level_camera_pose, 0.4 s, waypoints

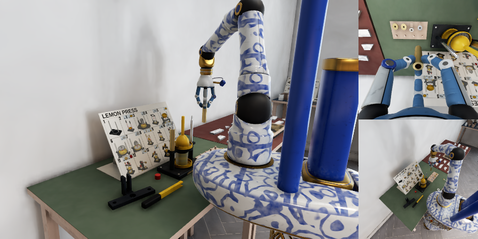R 131 218 1167, 1 100 1, -92 1 -39, 16, tips 0 -15 146, 13 8 147, -14 9 146. Base. Camera 493, 1 24 97, 100 -2 0
R533555542501600501408501461016t500500500i500500500m500500500 B500500500

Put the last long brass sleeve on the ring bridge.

R516539521501600499407501463001t500512494i484489490m514491492
